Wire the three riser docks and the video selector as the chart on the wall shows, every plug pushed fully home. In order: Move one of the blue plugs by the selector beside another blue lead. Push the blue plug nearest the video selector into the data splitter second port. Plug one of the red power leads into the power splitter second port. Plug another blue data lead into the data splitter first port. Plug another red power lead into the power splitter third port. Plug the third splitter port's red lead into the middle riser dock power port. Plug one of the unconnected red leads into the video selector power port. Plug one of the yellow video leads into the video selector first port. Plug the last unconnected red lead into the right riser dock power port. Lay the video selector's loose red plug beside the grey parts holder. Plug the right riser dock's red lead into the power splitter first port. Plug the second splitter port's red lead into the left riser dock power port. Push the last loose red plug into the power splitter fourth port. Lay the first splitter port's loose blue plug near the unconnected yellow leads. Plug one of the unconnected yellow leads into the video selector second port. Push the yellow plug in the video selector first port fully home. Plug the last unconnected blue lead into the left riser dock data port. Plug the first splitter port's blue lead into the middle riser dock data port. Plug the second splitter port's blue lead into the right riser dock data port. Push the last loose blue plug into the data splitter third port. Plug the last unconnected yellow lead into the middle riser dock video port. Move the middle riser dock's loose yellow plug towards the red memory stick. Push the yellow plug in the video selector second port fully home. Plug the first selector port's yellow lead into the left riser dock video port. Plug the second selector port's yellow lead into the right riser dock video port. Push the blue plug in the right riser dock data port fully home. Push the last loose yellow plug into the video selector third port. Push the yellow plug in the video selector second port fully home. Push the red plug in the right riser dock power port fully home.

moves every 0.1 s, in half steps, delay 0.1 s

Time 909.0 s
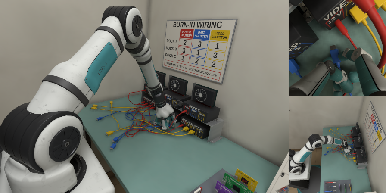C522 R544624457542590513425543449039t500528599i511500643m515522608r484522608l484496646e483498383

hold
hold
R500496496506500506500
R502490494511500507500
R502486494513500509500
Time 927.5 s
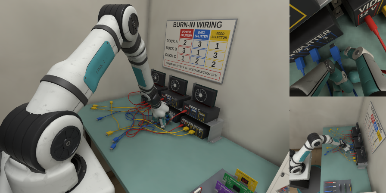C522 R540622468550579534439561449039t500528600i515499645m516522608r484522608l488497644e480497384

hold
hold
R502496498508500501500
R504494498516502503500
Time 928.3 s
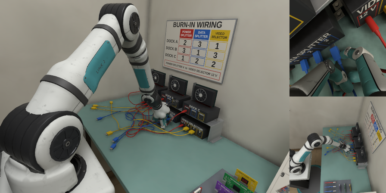C522 R542622468550577541437564456039t500528599i515500645m516522608r484522608l488497644e481496383

R506498504
R506498502
hold
R502496500
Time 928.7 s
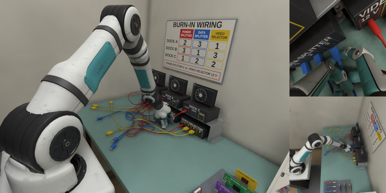C522 R543622469550577541437564456039t500528600i515500645m516522608r484522608l487498644e482497383

hold
hold
R502498500
R504500500
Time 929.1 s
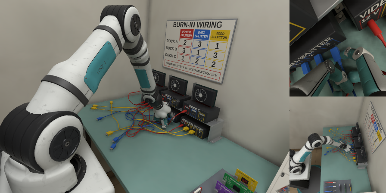C522 R543622470550577541437564456039t500528599i515500645m516522608r484522608l487498644e482497383

R506500502
R506498504
R506498502
hold
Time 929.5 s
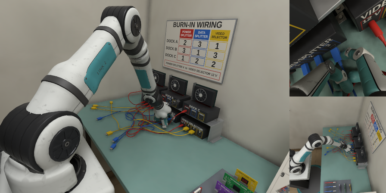C522 R543622470549577541437564456039t500528600i515502644m516522608r484522608l487499643e482498384

hold
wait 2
R506496502
hold
R508496503
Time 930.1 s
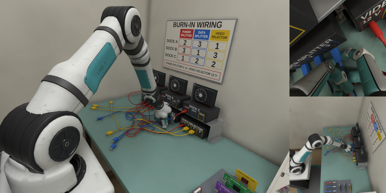C522 R544622470549577541437564456039t500528599i515502644m516522608r484522608l487500643e482498384

hold
hold
R506498502
hold
hold
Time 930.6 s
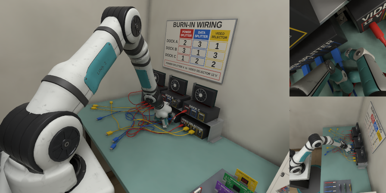C522 R544622470549577541437564456039t500528599i515503644m516522608r484522608l488501643e483498384

R504498500
R502498498
hold
hold
Ri502497499l497498499
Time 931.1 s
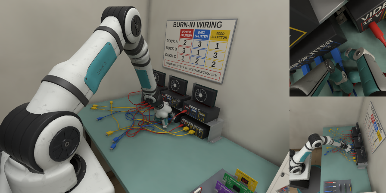C522 R544622470549577541437564456039t500528600i515503644m516522608r484522608l487500643e483498384

Ri509496500l491497500
Rl491496500
Ri509496499l491496499
Ri502496501l495496502
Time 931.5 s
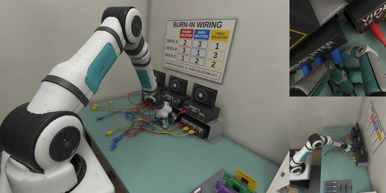C522 R545622471550577541437564456039t500528599i522499644m516522608r484522608l480497642e483498384

Ri498496503l500497503
Ri495497502l504499502
Ri496498502l504500502
Rl502500502
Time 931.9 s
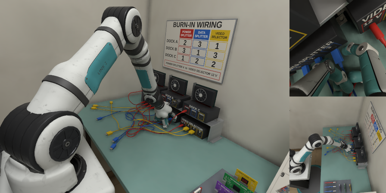C522 R544622470550577541437564456039t500528599i521494646m516522608r484522608l479494645e483498384

hold
hold
R496498494496500500500l501500500
R491498493494502502500
